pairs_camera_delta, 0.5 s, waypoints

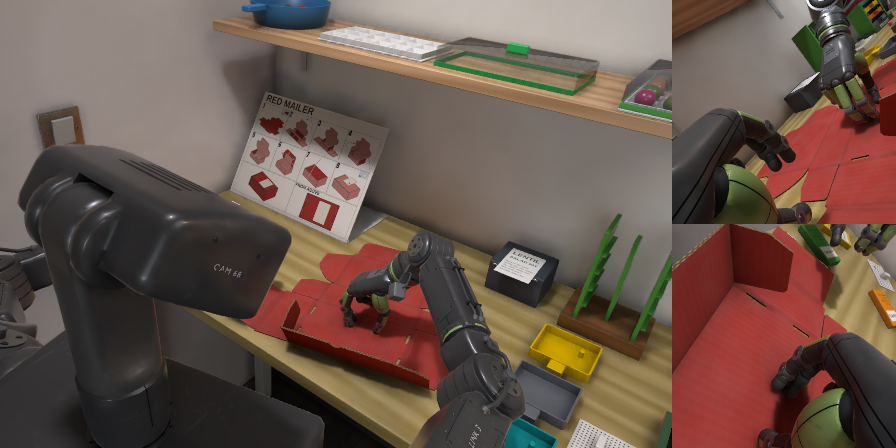R 56 196 1062, -4 86 51, -88 -27 38, 36, tips 15 21 125, 24 72 125, 6 73 125, -10 40 66, -21 39 59. L -159 76 1102, 52 70 50, -84 51 16, 38, tips 17 -22 124, 24 -76 126, 6 -75 125, -10 -40 66, -21 -39 59. Base. Camera 715, 6 -86 -50

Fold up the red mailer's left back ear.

R: position x=+3 y=+18 z=+8 rotation rx=-1.1 ry=+0.8 rz=-1.2 grip=+1 thumb thumb_x=+0 thumb_y=+1 thumb_z=-1 index index_x=+0 index_y=+6 index_z=+1 middle middle_x=+0 middle_y=+0 middle_z=+1 little little_x=+0 little_y=+0 little_z=+0 | L: position x=+66 y=-2 z=+50 rotation rx=+0.4 ry=-2.9 rz=-1.7 grip=+3 thumb thumb_x=-2 thumb_y=+4 thumb_z=+0 index index_x=+0 index_y=+0 index_z=-1 ring ring_x=+0 ring_y=+0 ring_z=+0 little little_x=-1 little_y=+0 little_z=-1 | base forward=+0 left=+0 turn_left=+0.0
